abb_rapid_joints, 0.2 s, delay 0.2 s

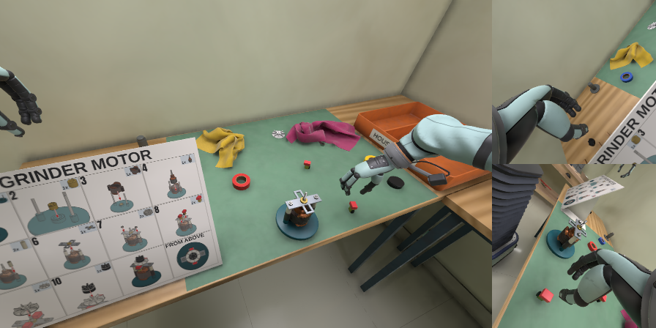R joints 76 88 -78 91 155 -69 -57, 493 -343 83, 0 1 -100, 18 98 1, 27, tips 12 20 104, 20 59 105, 6 59 105. L joints 127 96 -89 116 118 -93 82, 483 306 327, 0 0 -100, -99 -12 0, 23, tips 13 -22 104, 20 -57 105, 5 -57 106. Torso joints 201. Base. Camera 175 -9 506, 72 -8 -69, -10 -100 2
T_ROB_R: MoveAbsJ [76.0,88.1,-78.0,91.3,155.0,-68.9,-57.1], vmax, fine, tool0;
T_ROB_R: g_MoveTo 26.9;
T_ROB_R: Set_thumb [12.4,19.8,104.1];
T_ROB_R: Set_index [19.6,59.3,105.4];
T_ROB_R: Set_middle [5.5,59.1,105.0];
T_ROB_L: MoveAbsJ [126.9,96.5,-89.0,116.1,118.0,-93.3,82.1], vmax, fine, tool0;
T_ROB_L: g_MoveTo 22.7;
T_ROB_L: Set_thumb [12.8,-21.7,104.1];
T_ROB_L: Set_index [20.1,-57.0,105.1];
T_ROB_L: Set_middle [4.9,-57.0,105.6];
Set_torso [201.2];
Set_base [0.0,0.0,0.0];

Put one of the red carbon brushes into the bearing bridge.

T_ROB_R: MoveAbsJ [75.2,85.5,-77.3,86.0,158.6,-76.6,-62.5], vmax, fine, tool0;
T_ROB_R: g_MoveTo 27.1;
T_ROB_R: Set_thumb [12.6,19.4,104.2];
T_ROB_R: Set_index [19.6,59.5,105.4];
T_ROB_R: Set_middle [5.5,59.3,105.1];
T_ROB_L: MoveAbsJ [127.1,96.5,-89.0,116.1,118.2,-93.5,82.2], vmax, fine, tool0;
T_ROB_L: g_MoveTo 22.6;
T_ROB_L: Set_index [20.0,-56.9,105.0];
T_ROB_L: Set_middle [4.9,-57.1,105.5];
Set_base [0.1,-0.1,0.0];
